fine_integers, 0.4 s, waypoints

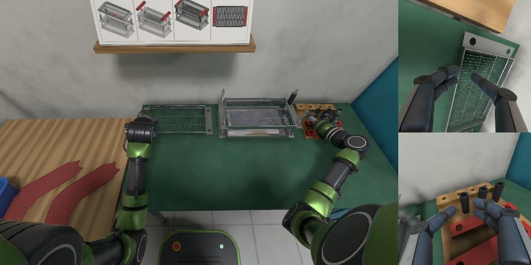R 645 -570 870, 87 -32 -37, -34 -94 0, 30, tips 0 -24 145, 12 23 146, -12 24 146. L 585 213 853, 38 5 -93, 91 14 38, 22, tips 0 20 146, 12 -18 147, -12 -19 146. Base. Head 0 55. Camera 105 -1 1509, 57 0 -82, 0 -100 0
64455,-56970,86992,24168,-4286,16326,3049,0,-2425,14533,1151,2318,14617,-1152,2352,14610,58524,21258,85312,18562,21693,4224,2179,0,2014,14569,1152,-1850,14665,-1151,-1900,14640,0,0,0,-13,9586

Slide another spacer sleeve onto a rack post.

68203,-58376,84948,24184,-4292,16291,3024,0,-2430,14529,1151,2271,14608,-1152,2360,14605,58529,21255,85306,18563,21694,4226,2248,0,2037,14576,1151,-1826,14675,-1152,-1889,14645,-8,-6,3,-11,9581
